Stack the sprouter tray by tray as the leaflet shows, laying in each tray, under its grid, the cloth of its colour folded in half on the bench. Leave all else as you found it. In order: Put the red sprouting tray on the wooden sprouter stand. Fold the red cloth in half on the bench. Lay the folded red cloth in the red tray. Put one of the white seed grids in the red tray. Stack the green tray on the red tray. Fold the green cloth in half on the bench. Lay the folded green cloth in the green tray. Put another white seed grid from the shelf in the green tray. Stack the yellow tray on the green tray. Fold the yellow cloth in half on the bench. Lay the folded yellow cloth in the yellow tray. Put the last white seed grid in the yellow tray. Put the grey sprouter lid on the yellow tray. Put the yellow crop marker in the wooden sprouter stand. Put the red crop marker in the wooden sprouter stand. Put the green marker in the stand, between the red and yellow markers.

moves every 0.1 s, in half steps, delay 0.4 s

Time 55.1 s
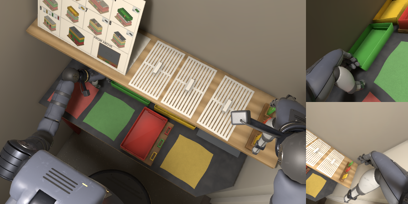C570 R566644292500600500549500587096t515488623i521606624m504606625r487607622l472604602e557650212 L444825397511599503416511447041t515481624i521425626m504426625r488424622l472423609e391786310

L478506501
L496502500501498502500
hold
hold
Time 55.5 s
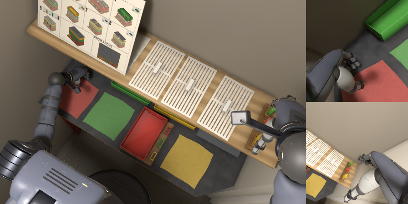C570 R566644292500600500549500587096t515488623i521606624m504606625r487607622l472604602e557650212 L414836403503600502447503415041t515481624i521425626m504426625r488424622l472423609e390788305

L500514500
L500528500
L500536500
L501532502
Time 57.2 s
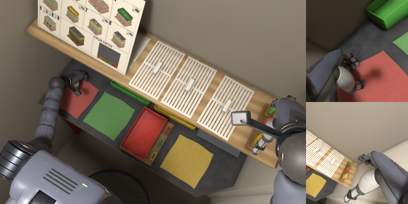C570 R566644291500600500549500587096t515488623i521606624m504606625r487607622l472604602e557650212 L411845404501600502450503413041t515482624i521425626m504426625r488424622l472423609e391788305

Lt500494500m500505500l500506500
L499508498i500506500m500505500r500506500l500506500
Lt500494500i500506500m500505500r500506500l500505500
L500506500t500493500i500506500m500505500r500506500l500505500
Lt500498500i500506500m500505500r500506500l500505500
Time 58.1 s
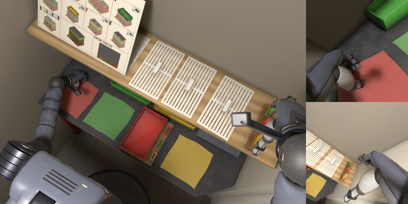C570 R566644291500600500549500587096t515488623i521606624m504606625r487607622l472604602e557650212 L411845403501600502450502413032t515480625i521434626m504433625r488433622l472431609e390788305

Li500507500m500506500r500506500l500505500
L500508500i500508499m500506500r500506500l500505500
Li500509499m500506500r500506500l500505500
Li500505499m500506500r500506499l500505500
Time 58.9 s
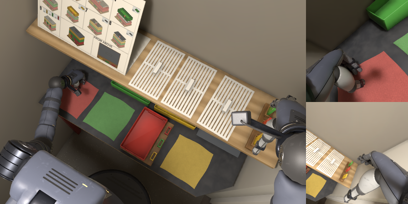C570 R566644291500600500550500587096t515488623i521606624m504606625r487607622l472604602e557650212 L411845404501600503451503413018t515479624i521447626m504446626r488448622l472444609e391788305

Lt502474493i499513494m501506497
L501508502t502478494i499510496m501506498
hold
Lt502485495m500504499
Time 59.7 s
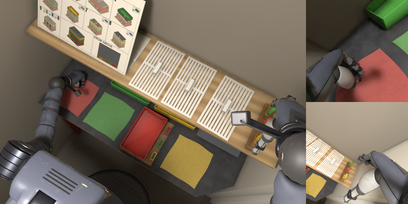C570 R566644291500600500549500587096t515488623i521606624m504606625r487607622l472604602e557650212 L411845403501600502450502413000t515463622i524457623m505456623r488453621l472451609e390788305

Lt503487496
R499500503
hold
Lt503487495
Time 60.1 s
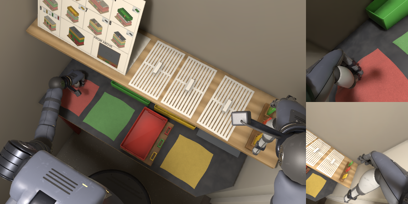C570 R566644291500600500550500587096t515488623i521606624m504606625r487607622l472604602e557650212 L411845404501600503450503413000t514460621i522456624m505457623r488453621l472451609e391788305

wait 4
L499498498
L498496497498500501500
L498492497497500502500
L500488496
L500486496498500501500
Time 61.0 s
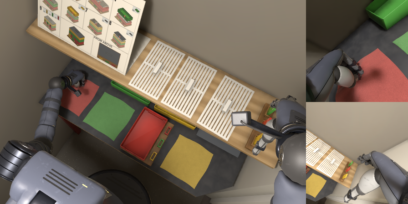C570 R566644291500600500550500587096t515488623i521606624m504606625r487607622l472604602e557650212 L411845404501600503450503413000t515459622i524455624m504457624r488453621l472451609e391788305

L498488497
L497492499498500501500
hold
L500500500
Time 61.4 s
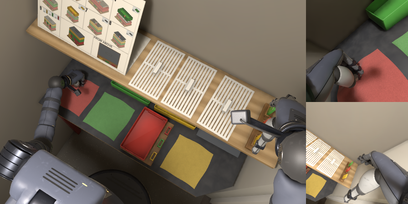C570 R566644292500600500549500587096t515488623i521606624m504606625r487607622l472604602e557650212 L411843403500600501450501413000t514459622i524455624m504457624r488453621l472451609e390788304

hold
hold
L501494497502500499500
L497486495503500498500
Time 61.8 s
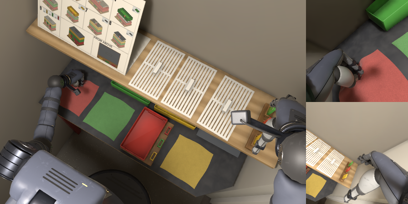C570 R566644292500600500549500587096t515488623i521606624m504606625r487607622l472604602e557650212 L411842402500600500450500413000t514459622i524455624m504457624r488453621l472451609e390788304

L494478490505500497500
L491476484505500497500
L489474481507500496500
L488476479509500495500
L487480477509500495500
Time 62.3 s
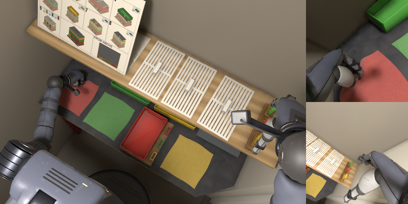C570 R566644292500600500550500587096t515488623i521606624m504606625r487607622l472604602e557650212 L410840402501600501450502413000t514459622i524455624m504457624r488453621l472451609e389788303

L486484476509500495500
L484488472509500495500
L484490472508500493500
L487492477506500494500
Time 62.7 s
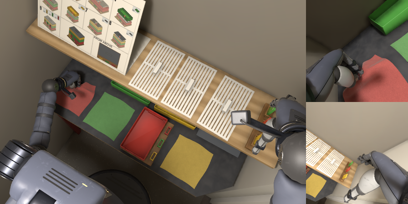C570 R566644292500600500549500587096t515488623i521606624m504606625r487607622l472604602e557650212 L408835398504600507450508414000t514459622i524455624m504457624r488453621l472451609e386789297

L491496484505500497500
L495498491
hold
hold
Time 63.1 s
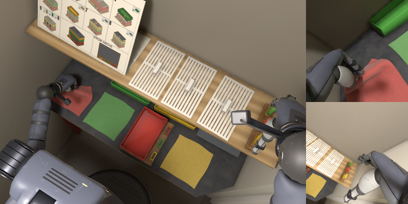C570 R566644292500600500549500587096t515488623i521606624m504606625r487607622l472604602e557650212 L405832392508599513451515414000t514459622i524455624m504457624r488453621l472451609e383790289

hold
hold
L504502507498500501500
L508506514497500502500
L510510522493502504500
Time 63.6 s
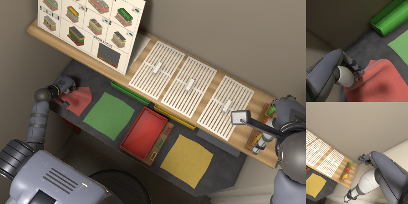C570 R566644292500600500550500587096t515488623i521606624m504606625r487607622l472604602e557650212 L404832391508598515451517414000t514459622i524455624m504457624r488453621l472451609e382790285

L512514525491502505500
L515516526491500505500e520500539
L517518525491500505500
L516518523491500505500
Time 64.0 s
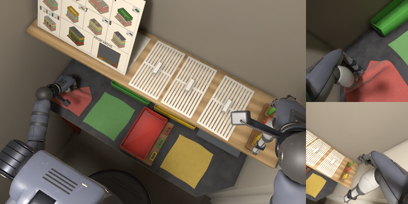C570 R566644292500600500549500587096t515488623i521606624m504606625r487607622l472604602e557650212 L405833393508599513451515414000t514459622i524455624m504457624r488453621l472451609e383790287

L513520523491500505500
L512524521493500504500
L513526518495500503500
L513524518495500503500
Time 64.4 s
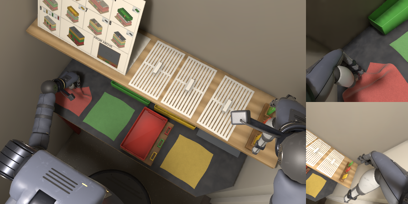C570 R566644292500600500550500587096t515488623i521606624m504606625r487607622l472604602e557650212 L408836398504600506450508414000t514459622i524455624m504457624r488453621l472451609e386789296

L514520520
L513514518499500503500
L508510514
L504504507
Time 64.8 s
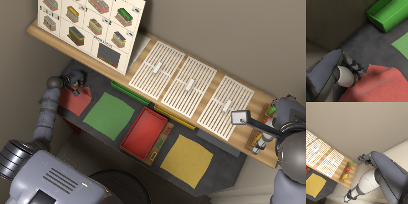C570 R566644292500600500550500587096t515488623i521606624m504606625r487607622l472604602e557650212 L411842402501600501450501414000t514459622i524455624m504457624r488453621l472451609e389788303

hold
hold
hold
hold
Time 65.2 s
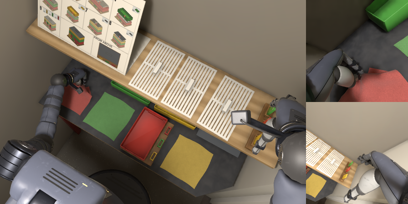C570 R566644292500600500550500587096t515488623i521606624m504606625r487607622l472604602e557650212 L413844406500600500450500414000t514459622i524455624m504457624r488453621l472451609e391787308

hold
Lt502496498i497502499m500495501r499493501l498494501
Lt501510501i498486502m499479504r499482502l498484501
Lt501520503i499478502m499476502r500478501l500477501
Lt501520503i499477501m500477501r500480499l501482500
Li499482500m500487499r501489499
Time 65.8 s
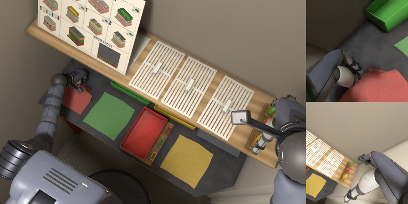C570 R566644292500600500550500587096t515488623i521606624m504606625r487607622l472604602e557650212 L413844406500600500450500414000t514459622i524455624m504457624r488453621l472451609e391787308

Lt500507500r500494499l501494499
Lt500503500
Li500499500
hold
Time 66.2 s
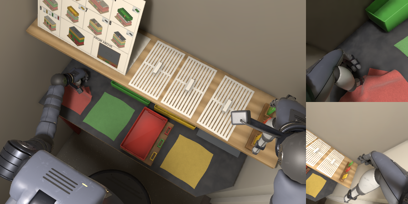C570 R566644292500600500550500587096t515488623i521606624m504606625r487607622l472604602e557650212 L413844406500600500450500414029t515476624i522433626m504431626r487430622l471429610e391787308

Lt500499500
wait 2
L499488498
L496476493499498498500
L485472478
L477474463
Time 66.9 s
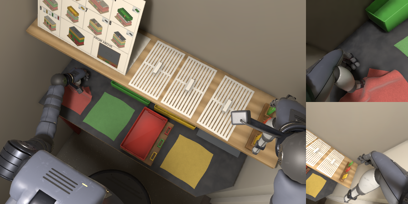C570 R566644292500600500550500587096t515488623i521606624m504606625r487607622l472604602e557650212 L413844406500600500450500414038t515479624i521427626m504427626r487426622l472424609e391787308

L469484453
L467494450e480508449
L466500448
L466502448
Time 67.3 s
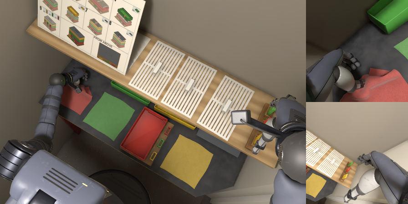C570 R566644292500600500550500587096t515488623i521606624m504606625r487607622l472604602e557650212 L412840404500600500450500413037t515479624i521427626m504427626r487426622l472424609e390788306

L466508448
L468516452498500501500
L474518462
L482514473
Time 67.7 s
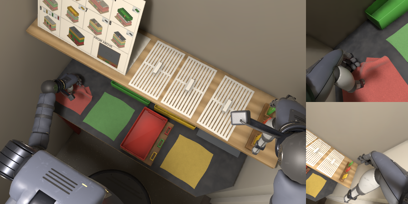C570 R566644292500600500549500587096t515488623i521606624m504606625r487607622l472604602e557650212 L405838393501600500451500413037t515479624i521427626m504427626r487426622l472424609e385789295

L490508487
hold
L500502500
hold
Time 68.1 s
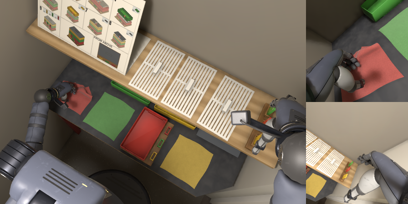C570 R566644292500600500549500587096t515488623i521606624m504606625r487607622l472604602e557650212 L399840384500600499451499413037t515479624i521427626m504427626r487426622l472424609e380789285

L500502500
L499510498
L499518498
L500516500
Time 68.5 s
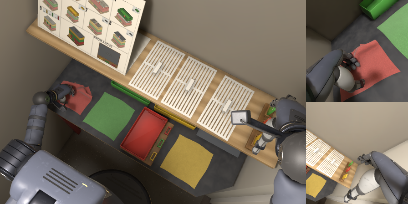C570 R566644292500600500550500587096t515488623i521606624m504606625r487607622l472604602e557650212 L397842381500600499451499413037t515479624i521427626m504427626r487426622l472424609e380789283

hold
L500500500
Lm500499500
hold
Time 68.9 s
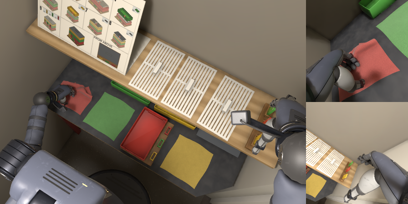C570 R566644292500600500549500587096t515488623i521606624m504606625r487607622l472604602e557650212 L397844381500600499451499413037t515479624i521427626m504427626r487426622l472424609e380789283

L500502500
L500504500
L500506500
L499506498
L497506490
L492504482
L491506475t500501500
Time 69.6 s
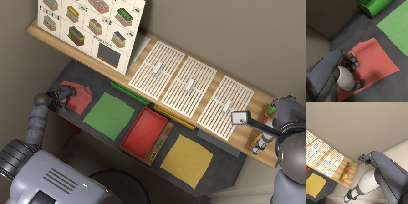C570 R566644292500600500550500587096t515488623i521606624m504606625r487607622l472604602e557650212 L397845381500600500451500413037t515479624i521427625m504427625r487426622l472424609e380789283

L490506474i500503499
L490506474i500504499
L491504475i500505499m501501500
L491504475i500502500
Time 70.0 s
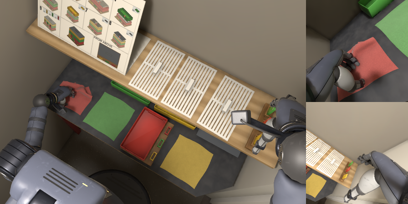C570 R566644292500600500550500587096t515488623i521606624m504606625r487607622l472604602e557650212 L396845379500600500451500413039t515479624i521424626m504426625r487426622l472424609e379789282

L491506475i500500501
L491506475m500503500
L490506474i500499500
L490506474m500503499
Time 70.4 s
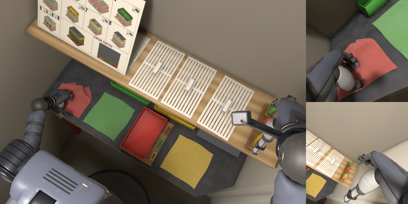C570 R566644292500600500550500587096t515488623i521606624m504606625r487607622l472604602e557650212 L395845375500600500451500413038t515479624i521428625m504425626r487426622l472424609e378789277

L489506476m500502499
L493506483i500504499
hold
Lt500498500i500503500r500505500l500505500
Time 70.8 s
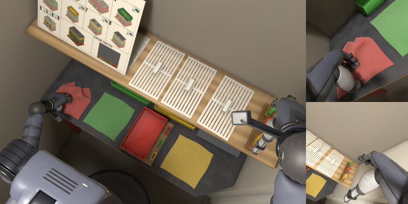C570 R566644292500600500550500587096t515488623i521606624m504606625r487607622l472604602e557650212 L393845370500600500451500413039t515479624i521424626m504427626r487426622l472424609e377788273

L498504497t501494499i500503500
Lt501493499i500504500m500501500
Lr500502500l500502500
Rt500504501i500496501m500496500r500496500l500497502 L499502498t500499500i500503499r500502500
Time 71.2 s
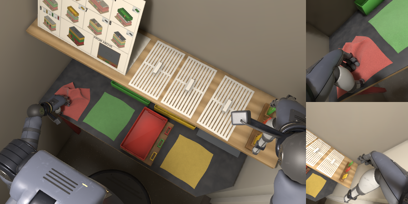C570 R566644292500600500549500587096t515488623i521606624m504606625r487607622l472604602e557650212 L392845368500600500451500413036t515478624i521426625m504428625r487426622l472424609e376787270

Rt500512501i500488501m500488500r500488500l500491505 L497492499t500502501i500503500l500502500
Rt500511501i500488501m500488500r500488500 L496478505499502503500m500501500r500502500
Rt500513500i500488500m500488500r500488500l501491504 L490466524t499507501i500499501m500498501r500494500l500495500
Rt500511500i500489500m500488500r500488500l501491503 L486464540
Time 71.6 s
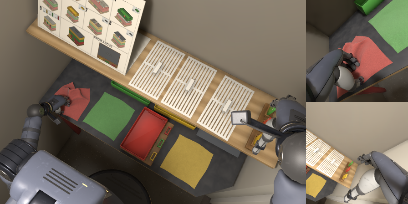C570 R566644292500600500549500587096t515488623i521606624m504606625r487607622l472604602e557650212 L392845368500600500451500413030t516472623i521426625m504429625r487431622l472429609e376787270

Rt500512500i500489500m500488500r500488500l501491502 L486476540
Rt500514500i500489500m500488500r500488500l500488501 L492492523
Rt500512500i500489500m500488500r500488500l500487500
Rt500501500i500499500m500499500r500494500l500494500
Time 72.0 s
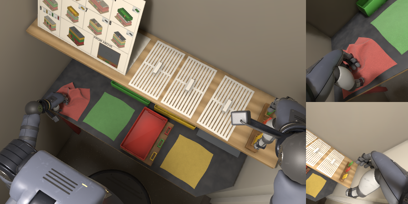C570 R566644291500600500549500587074t515502624i521591626m504592625r488592622l472594607e557650212 L390840371499600500450499413033t515476624i521428626m504428625r487430622l472428610e374787272

Rt501512498i500493499m500496499r500495500l500495500
Rt500502500i500496500m500496500 L500500500
Rt500503500m500495500
Rt500506500i500496500m500498500
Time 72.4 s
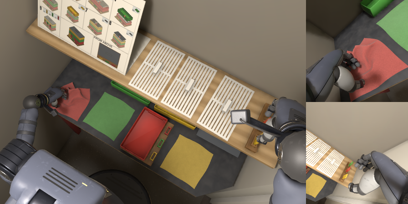C570 R566644292500600500549500587048t515516624i521578626m504579625r488579622l473581609e557650212 L389838375499600499450499413037t515479624i521427626m504427626r487427622l472425609e372786277

R498500501t499500500i500500499m500499500 L503500501 B500500502
R499500503t500499500i500501500 L505500502 B500500504
R497500506500498500500 L505500502500502500500 B500500507
R496500509 L506500503 B500500509
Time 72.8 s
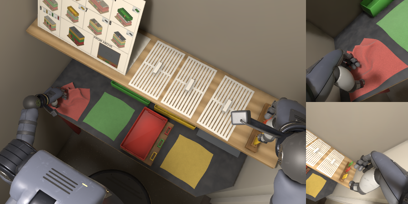C570 R566644292500600500550500587038t515521624i521573626m504574625r488574622l473576609e557650212 L389838375499600499450499413037t515479624i521427626m504427626r487427622l472425609e373786277

R494500510500498500500 L510500506500502500500 B500500511
R496500509500498500500 L515500508500504500500 B500500513
R497500506500498500500 L520500508500504500500 B500500515
R497500506500498500500 L525500509500504500500 B500500516
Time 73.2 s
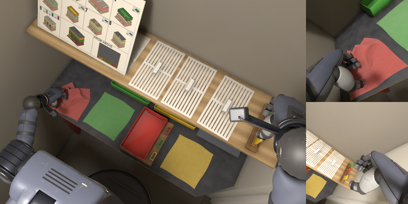C570 R565644294500600500548500588037t515521624i521573625m504573625r488574622l473576609e557650213 L388838375499600499450499413037t515479624i521427626m504427626r487427622l472425609e372787277

R496500506500498500500 L530500510500506500500 B500500518
R496500506 L531498514500508500500 B500500520
R496500506500498500500 L533500513500508500500 B500500521
R496498506 L535500515500508500500 B500500522
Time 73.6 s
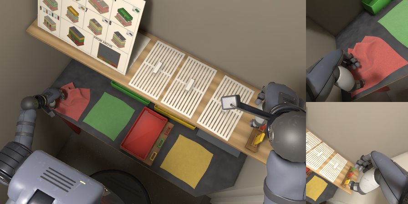C570 R562644301500600500543500590037t515521624i521573626m504573625r488574622l473576609e558649219 L386838374499600499452499412037t515479624i521427626m504427626r487427622l472425609e372787276

R497498503 L539500516500508500500 B500500523
R497500503 L540500518500508500500 B500500523
L544500519499508498500 B500500523
R499500503 L546500519500510500500 B500500524
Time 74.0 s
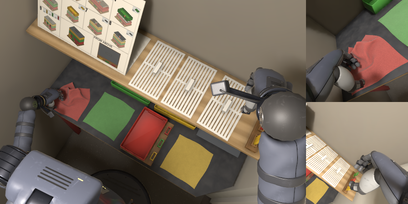C570 R557644309500600500536500593037t515521624i521573626m504573625r488574622l473576609e558649226 L385838373499600499452499412037t515479624i521427626m504427626r487427622l472425609e371788275

R499500503500498500500 L545500518500510500500 B500500524
L544500517500510500500 B500500524
L546498519500508500500e522506522 B500500523
L546498520502508499500e523506522 B500500523
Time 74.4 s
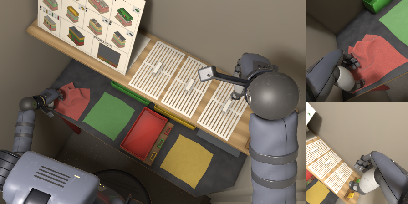C570 R551644317500600500529500596037t515521624i521573626m504573625r488574622l473576609e558649235 L385838373499600499453499412037t515479624i521427626m504427626r487427622l472425609e371789275

R501500498 L545500519502510499500e519502522 B499500522
R503500497500502500500 L542500518500510500500e514502523 B499500521
R503500495 L541500517500508500500e516502523 B500500519
R503498495 L540498516500508500500 B500500518
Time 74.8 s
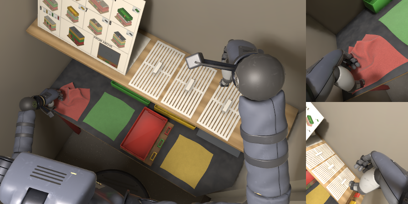C570 R545644325500600500522500598037t515521624i521573626m504573625r488574622l473576609e558649243 L385838373499600499453499412037t515479624i521427626m504427626r487427622l472425609e372790275

R505500497 L538500516500508500500 B500500516
R505500495500502500500 L533500514500508500500 B500500515
R505500493 L531500513500506500500 B500500513
R505500493500502500500 L528500511500506500500 B500500510
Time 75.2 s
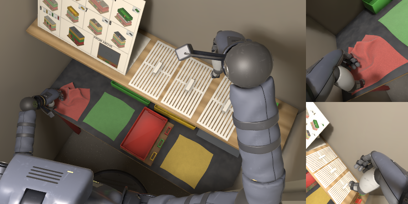C570 R540644330500600500517500599037t515521624i521573626m504573625r488574622l473576609e558649250 L385838374499600499452499412037t515479624i521427626m504427626r487427622l472425609e373790275

R507500493500502500500 L526500508500506498500 B500500508
R507500493500502500500 L522498509 B500500506
R507500493500502500500 L517498507500502500500 B500500504
R507500493500502500500 L513500504500504500500
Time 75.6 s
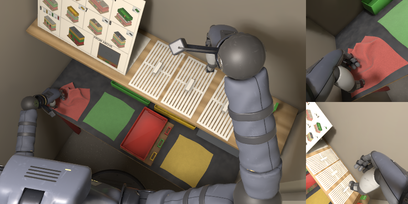C570 R538644333500600500514500599037t515521624i521573626m504573625r488574622l473576609e558649254 L386838374499600499451499413037t515479624i521427626m504427626r487427622l472425609e374790276

R507500493500502500500 L510500503
R505500493 L507500503
L504500501
hold
